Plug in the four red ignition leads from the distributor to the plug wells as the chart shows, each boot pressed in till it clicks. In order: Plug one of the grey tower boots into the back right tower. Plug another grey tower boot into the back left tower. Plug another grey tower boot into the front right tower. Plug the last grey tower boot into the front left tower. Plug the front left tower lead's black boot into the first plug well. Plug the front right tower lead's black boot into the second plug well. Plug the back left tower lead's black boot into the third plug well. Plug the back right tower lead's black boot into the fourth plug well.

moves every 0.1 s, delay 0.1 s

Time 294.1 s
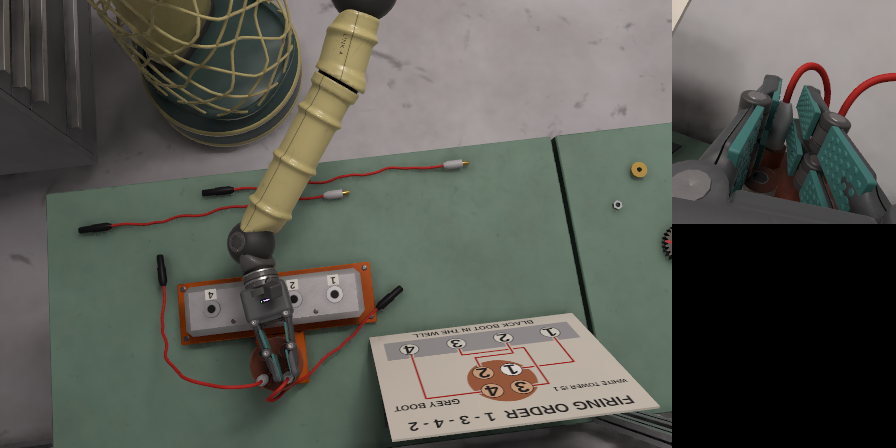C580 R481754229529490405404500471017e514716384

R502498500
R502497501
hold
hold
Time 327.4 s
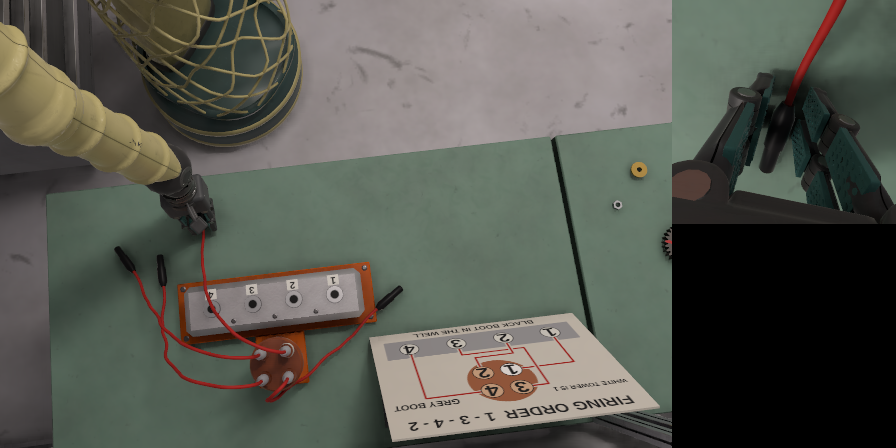C580 R433792300505598481402501479028e411617315

R500499501500500500472
R500499501
hold
hold
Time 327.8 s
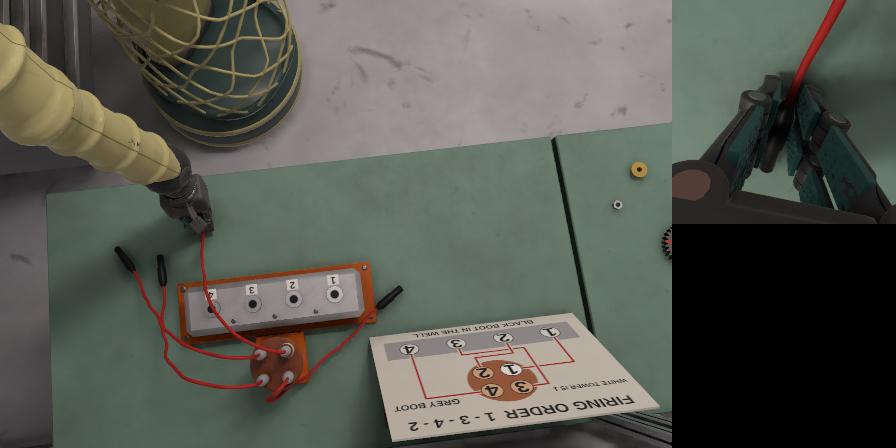C580 R433792300505598481402501479017e410617315

hold
R501500500
hold
hold
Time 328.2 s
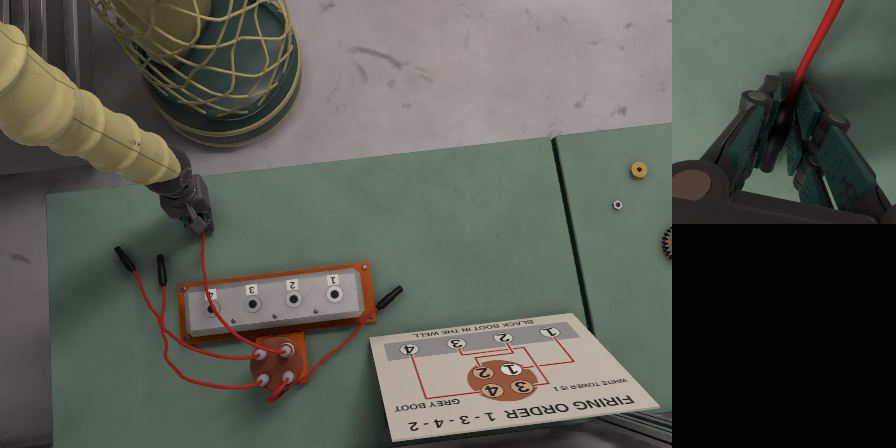C580 R433792300505598481402501479016e411617315

hold
R501496500
R503491499498500500500
R510485496494501500500
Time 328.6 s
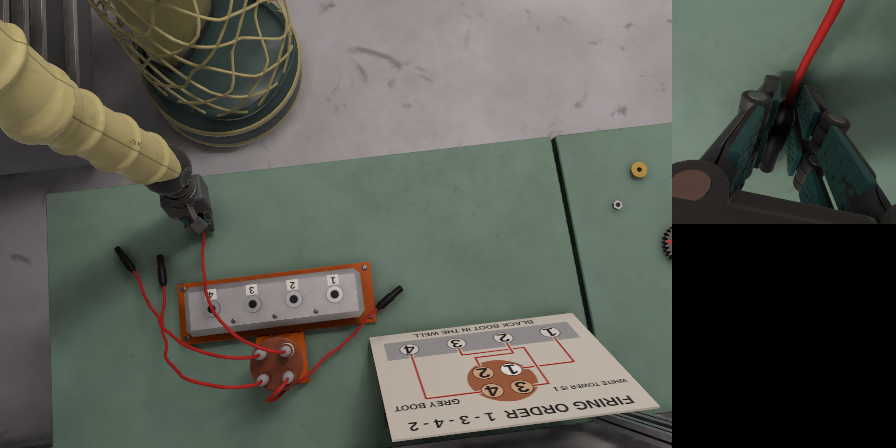C580 R434791300505598480402501479016e411617315

R517481493490501499500
R525480490486500498500
R531479486483500497500
R534479484481501497500
